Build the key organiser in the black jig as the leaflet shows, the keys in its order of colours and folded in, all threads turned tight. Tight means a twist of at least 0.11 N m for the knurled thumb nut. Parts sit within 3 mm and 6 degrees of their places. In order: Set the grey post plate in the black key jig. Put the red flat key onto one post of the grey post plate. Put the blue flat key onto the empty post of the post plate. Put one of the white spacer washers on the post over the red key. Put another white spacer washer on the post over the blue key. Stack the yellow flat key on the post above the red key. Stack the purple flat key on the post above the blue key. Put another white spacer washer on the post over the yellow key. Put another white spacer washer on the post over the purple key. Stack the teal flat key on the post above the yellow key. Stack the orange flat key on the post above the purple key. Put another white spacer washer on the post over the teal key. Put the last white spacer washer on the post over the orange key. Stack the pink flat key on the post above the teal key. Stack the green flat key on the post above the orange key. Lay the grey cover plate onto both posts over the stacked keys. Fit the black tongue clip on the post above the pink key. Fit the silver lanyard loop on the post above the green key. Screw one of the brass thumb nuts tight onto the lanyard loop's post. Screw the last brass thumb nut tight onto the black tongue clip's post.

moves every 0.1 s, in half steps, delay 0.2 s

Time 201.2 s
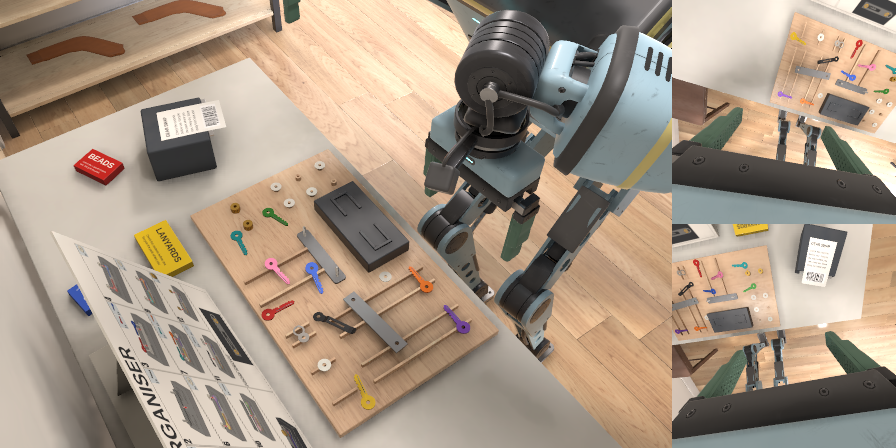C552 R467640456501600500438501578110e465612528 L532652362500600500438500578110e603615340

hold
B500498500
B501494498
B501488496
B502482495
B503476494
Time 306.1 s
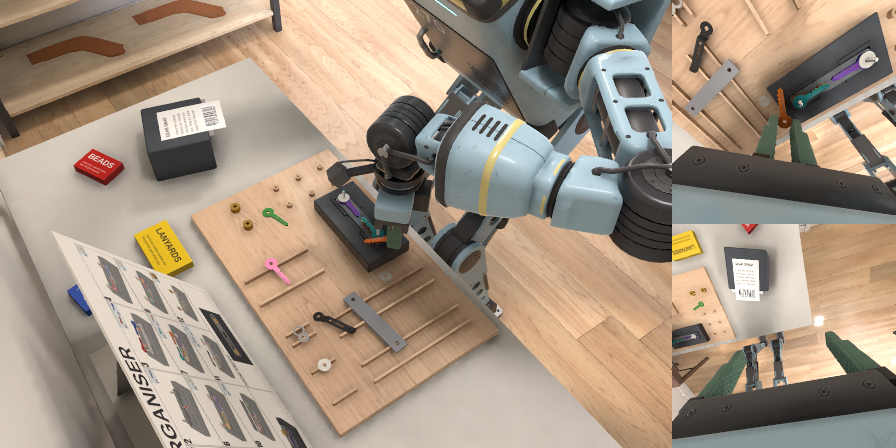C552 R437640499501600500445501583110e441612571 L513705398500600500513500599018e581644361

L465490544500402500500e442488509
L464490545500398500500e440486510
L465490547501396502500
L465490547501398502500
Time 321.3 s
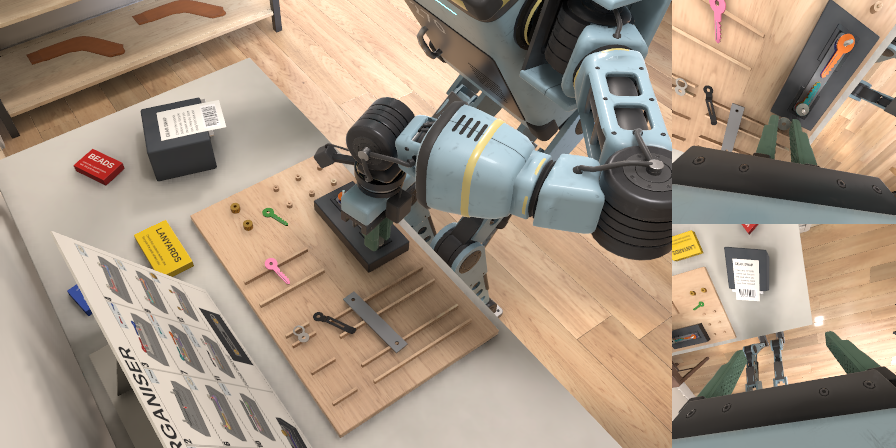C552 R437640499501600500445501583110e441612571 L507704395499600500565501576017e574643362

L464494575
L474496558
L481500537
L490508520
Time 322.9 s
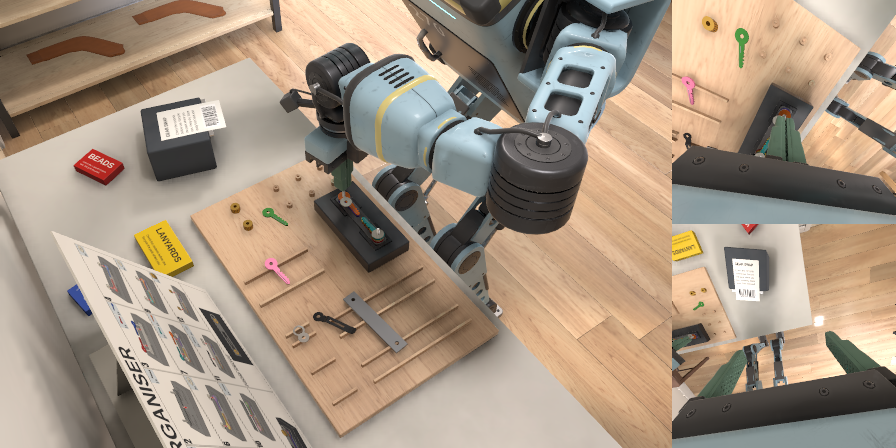C552 R437640499501600500445501583110e441613570 L494703423500600500566500576001e549641369

hold
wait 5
L495502474
L490506444500500500503
L486510415
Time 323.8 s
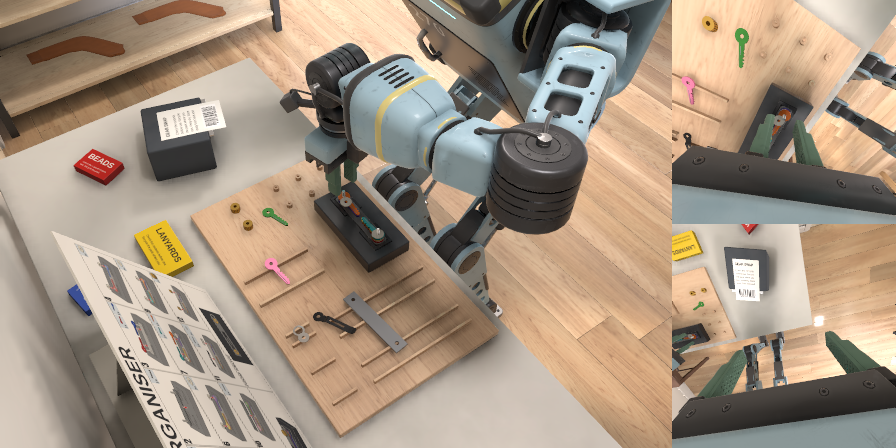C552 R437640499501600500445501583110e441613570 L494703423500600500566500576028e549641369

L483512395
L481512386
L481512386e534506489
L481512386e521500494
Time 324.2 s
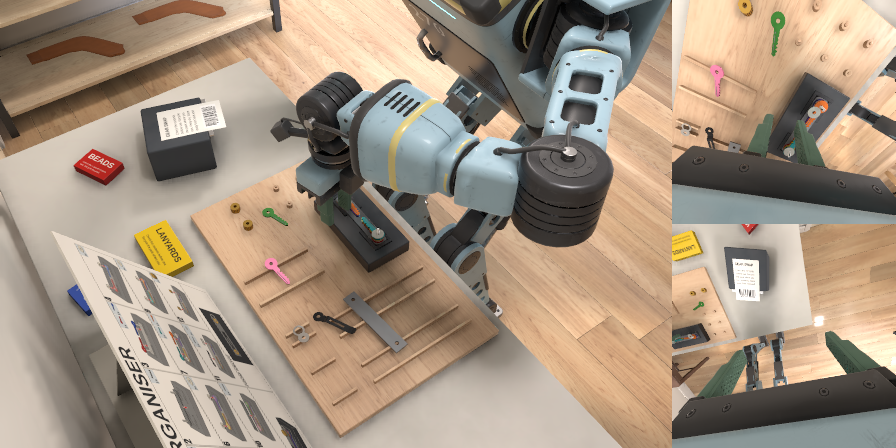C552 R437640499501600499445501583110e441613570 L491704406500600500566500576031e557644366

L482512393
L483510412
L487508430
L492508456
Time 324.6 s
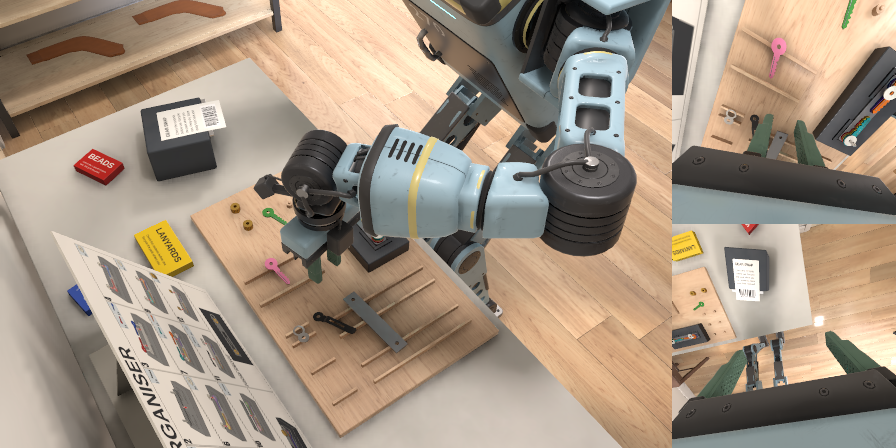C552 R437640499501600499445501583110e441612570 L487707381500600500566500576031e562645364

L495510476
L497508490
hold
hold
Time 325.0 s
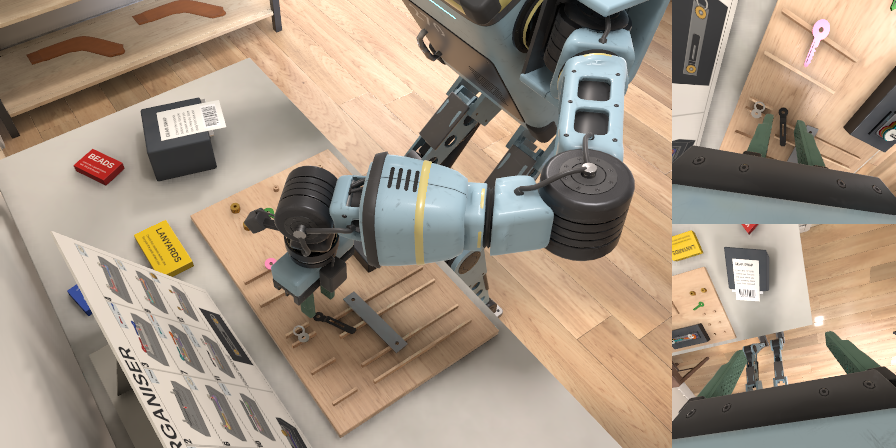C552 R437640499501600500445501583110e441613570 L486709370500600500566500576031e562647364

hold
hold
L505496524500504500500
L511492552500508500500
L516488578500512500500
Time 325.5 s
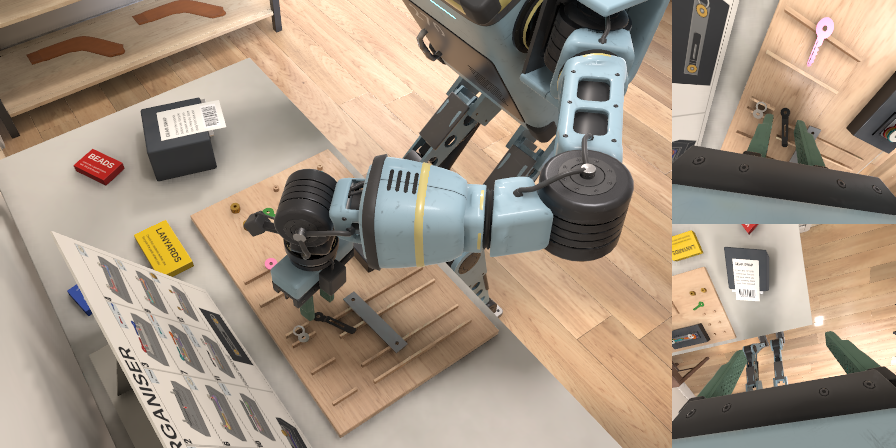C552 R437640499501600500445501583110e441613570 L485710370500600500566500576031e562647364

L523486596500514500500e498486501
L524484607500516500500
L525484609500518500500
L523486603502518499500
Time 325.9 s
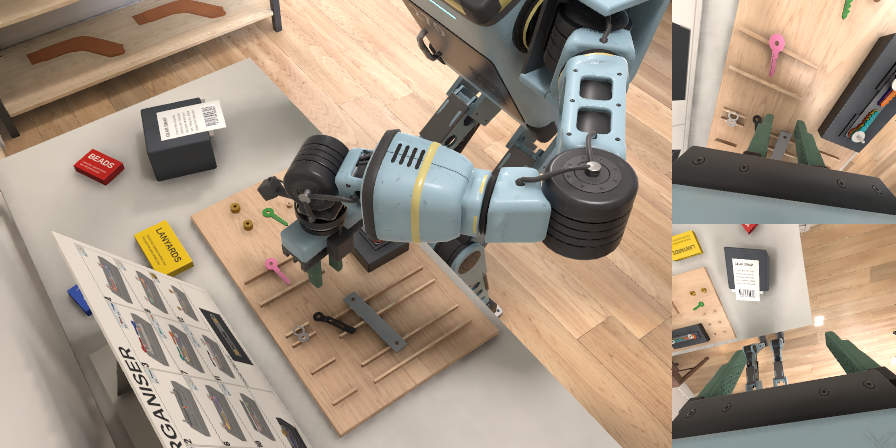C552 R437640499501600500445501583110e441613570 L489707385500600500572500570031e562645364

L521486594502516499500
L518488580502512499500
L514492562502508499497e473490511
L510500543500506500500e482492506
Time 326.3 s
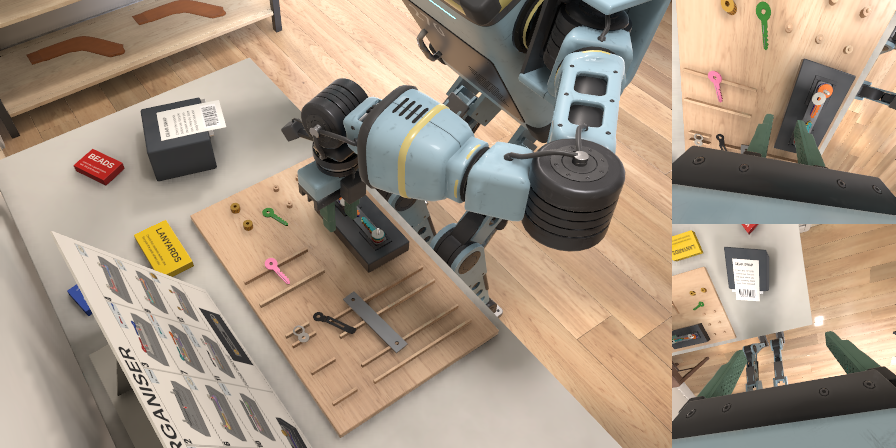C552 R437640499501600500445501583110e441613570 L494704408500600500580500560031e557643365

L505506524500504500500e491498504
hold
hold
hold
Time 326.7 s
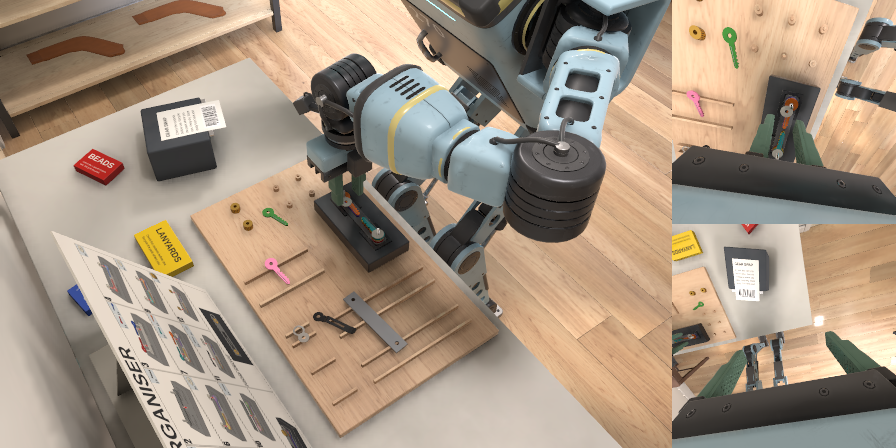C552 R437640499501600500445501583110e441612570 L496704418500600499583500556028e553642367

L500500500
hold
hold
hold
L501516502
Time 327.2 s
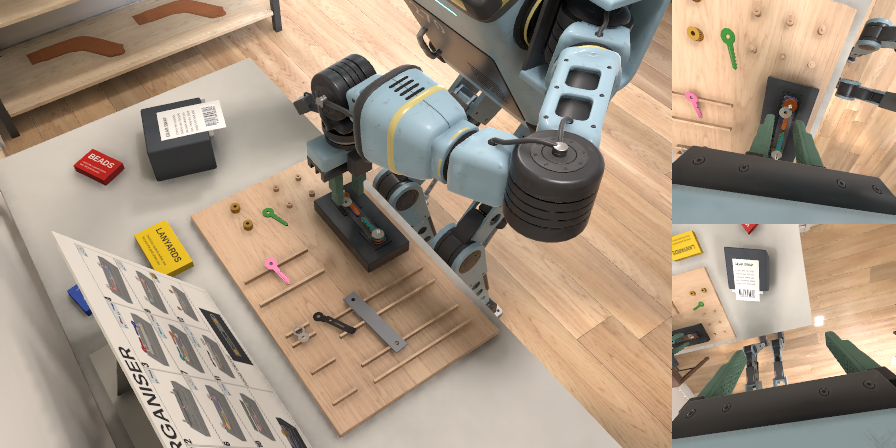C552 R437640499501600499445501583110e441612571 L496704418500600500583500556028e553642367

L504530502
L504530502
L500518500
L500510500
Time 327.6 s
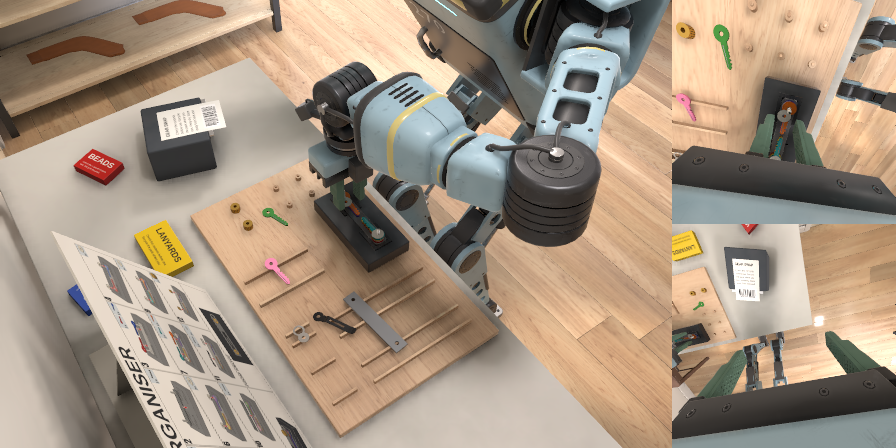C552 R437640499501600500445501583110e441612571 L497708418500600500583500556028e553644367

hold
L500500500
L500498500500500500485
hold
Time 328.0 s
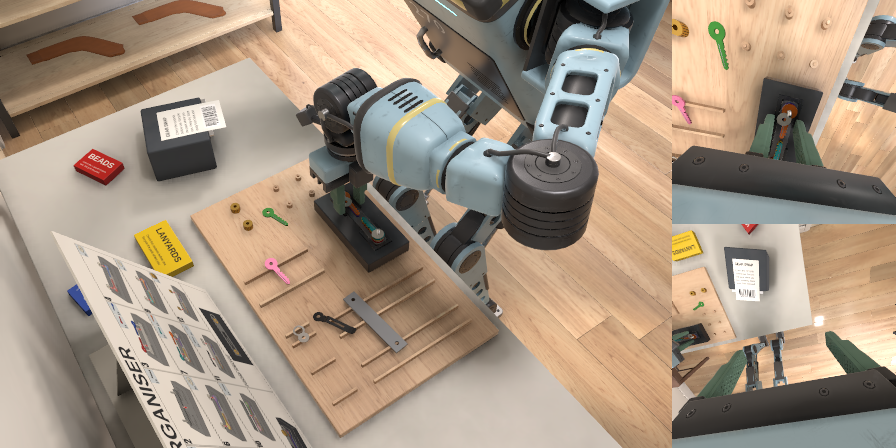C552 R437640499501600500445501583110e441612571 L497710418500600500583500556028e553645367

L500500500
hold
hold
hold
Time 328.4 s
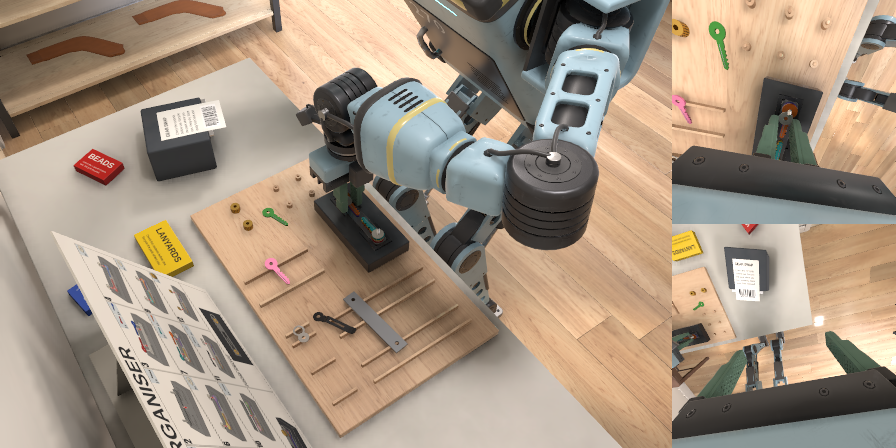C552 R437640499501600500445501583110e441612571 L497710418500600500583500556017e553645367

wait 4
L502496499
L502492496
hold
hold
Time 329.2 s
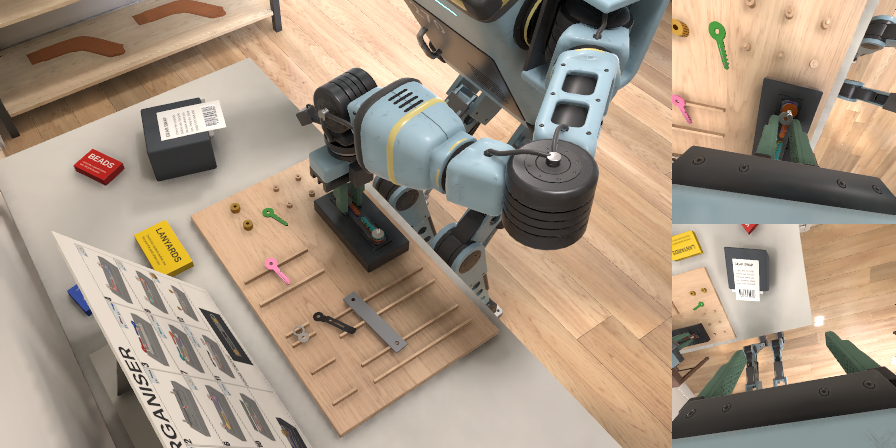C552 R437640499501600500445501583110e441612571 L497709418500600500583500556017e553645367

hold
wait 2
L500488500
L500476503
L498472507
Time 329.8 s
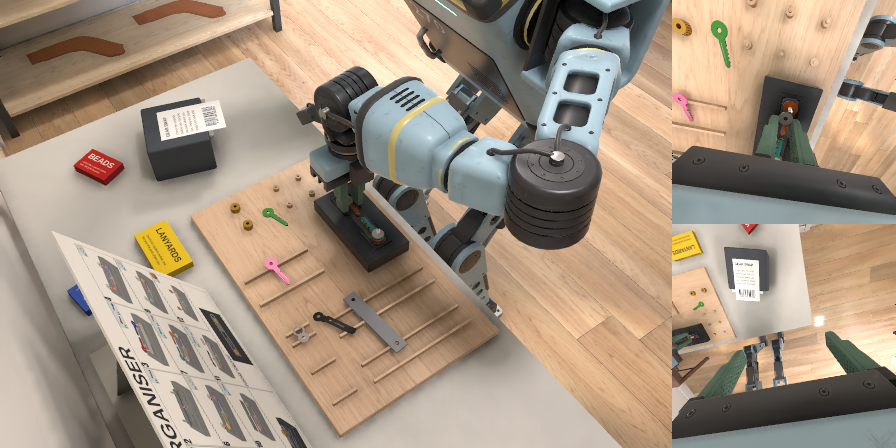C552 R437640499501600500445501583110e441612571 L497709418500600500583500556017e554645367

L496478511
L494486512
L494494512
L496498508
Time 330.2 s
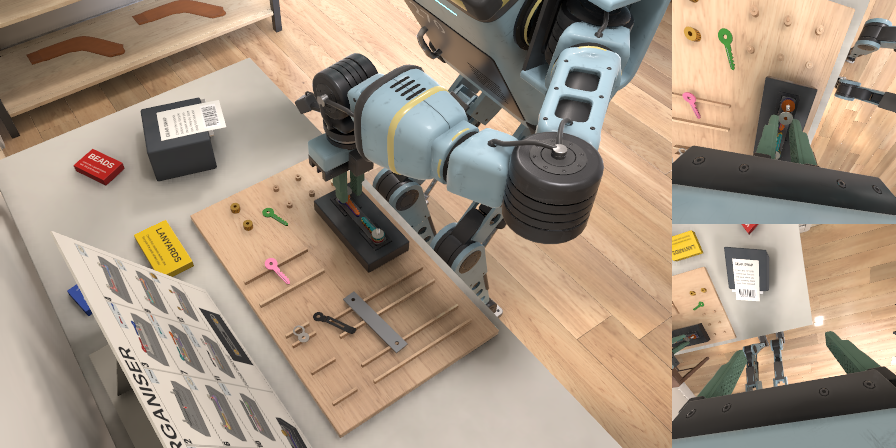C552 R437640499501600500445501583110e441612571 L496704419500600500583500556017e553643367

hold
hold
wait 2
L500512500
L501522502
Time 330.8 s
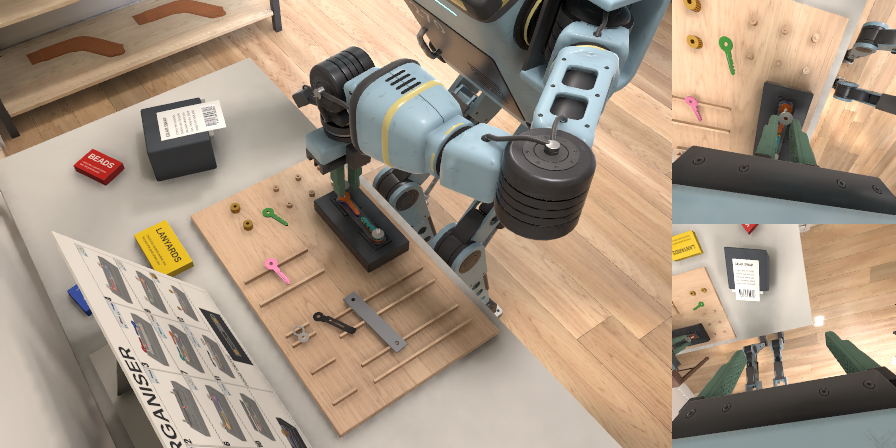C552 R437640499501600500445501583110e441612571 L496703421500600500583500556017e551642368

L500522500
L500514500e498498501
Le500496500
hold
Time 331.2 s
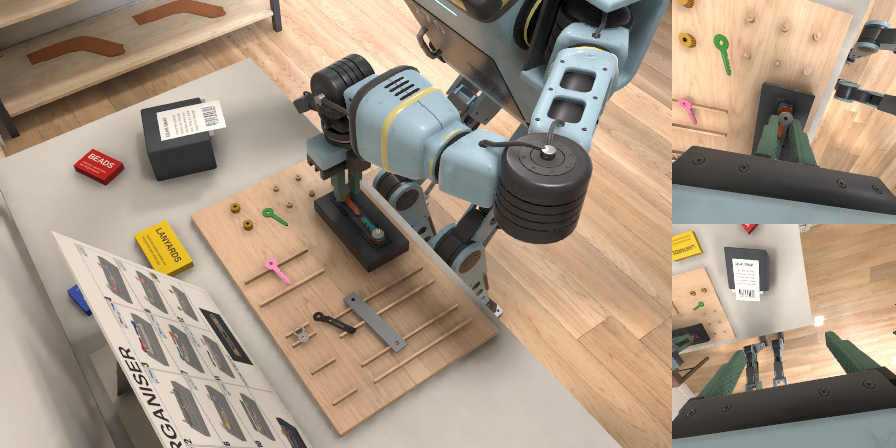C552 R437640499501600500445501583110e441612571 L496706421500600500583500556017e551644368

L500500500
hold
L500502500
L500508500
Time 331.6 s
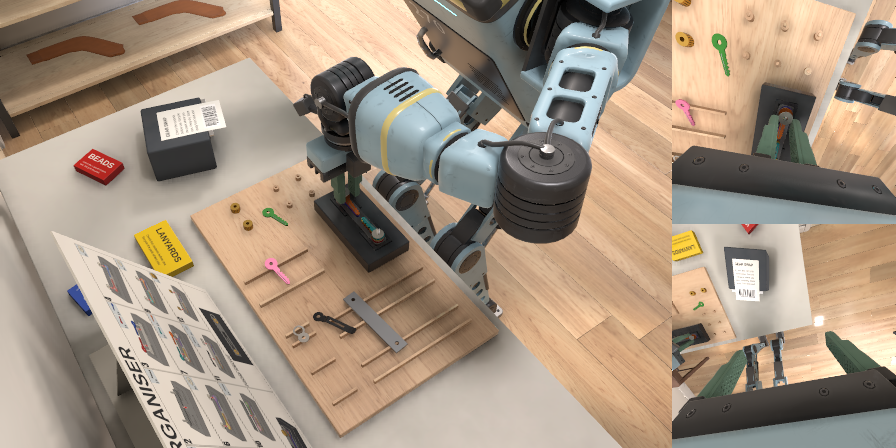C552 R437640499501600500445501583110e441612571 L496707421500600500583500556017e551644368

L500514500
L500512500
L500506500500500500510
L500500500500500500508
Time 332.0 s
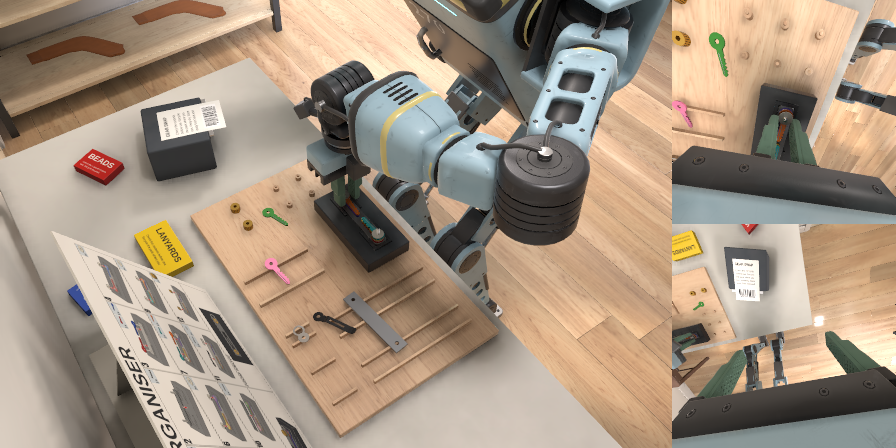C552 R437640499501600500445501583110e441612571 L496709421500600500583500556017e550645368

hold
L500500500
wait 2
L499478498
L491458492500502500500
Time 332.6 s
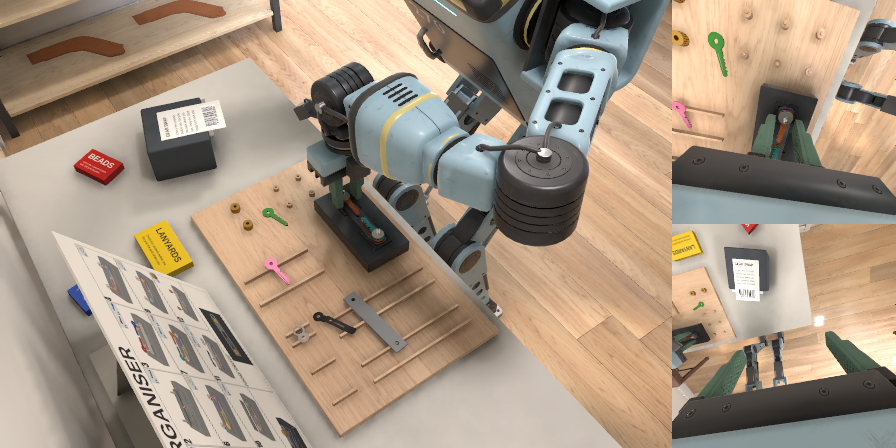C552 R437640499501600500445501583110e441612571 L496709421500600500583500556025e550645368

L464464469500506500500
L439484446500512500503e491490504
L422502431500516500500
L418512429500516500500
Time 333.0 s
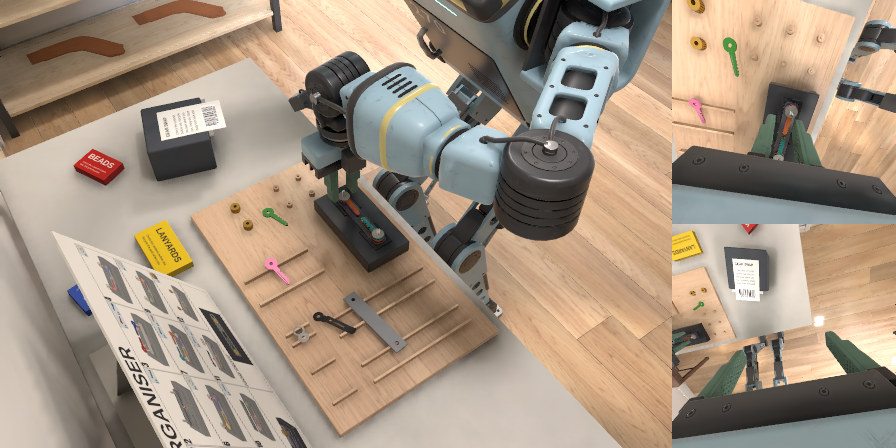C552 R437640499501600499445501583110e441612571 L492703418500600500584500554025e550642368

L422516431500514500500
L430514438500514503500
L441516449500512503500e469506516
L455518461498508501500
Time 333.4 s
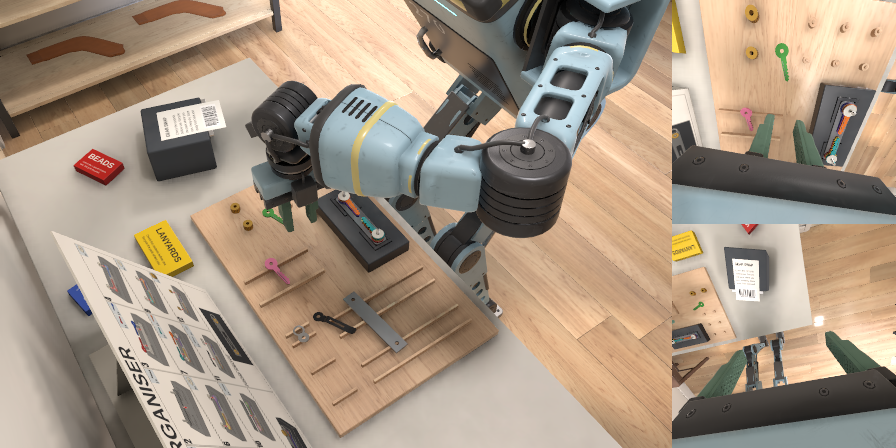C552 R437640499501600500445501583110e441612571 L478705405501600500589499546028e545644370

L473518478498504501500
L487518490
L498510497
L500504500
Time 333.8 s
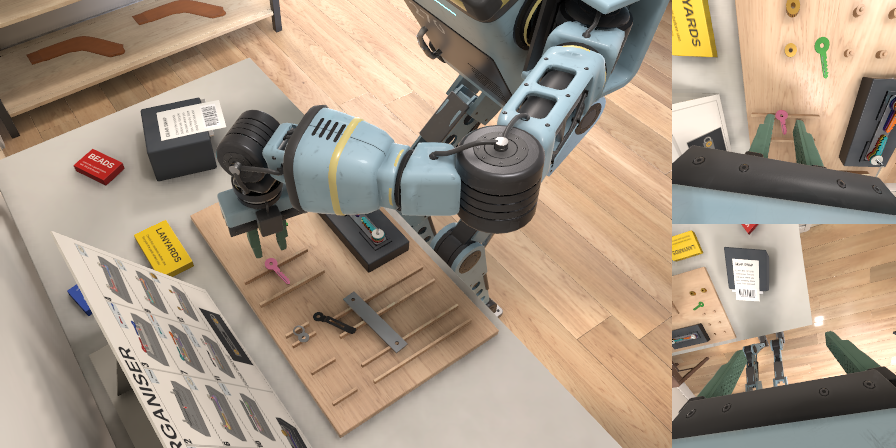C552 R437640499501600500445501583110e441612571 L466709394500600500592500539028e540646373

hold
hold
hold
L502518499500502500500
L503534500500504500500
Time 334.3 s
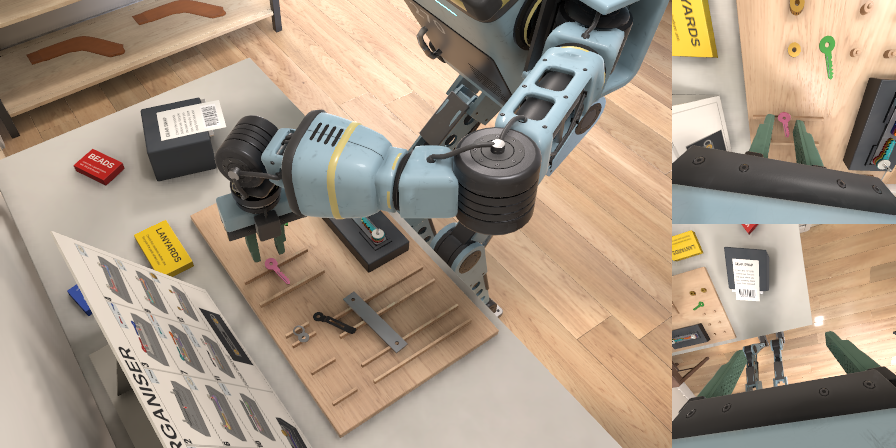C552 R437640499501600500445501583110e441612571 L465710394500600500592500539028e539647373

L503534500
L500520500500502500500
L500510500
hold
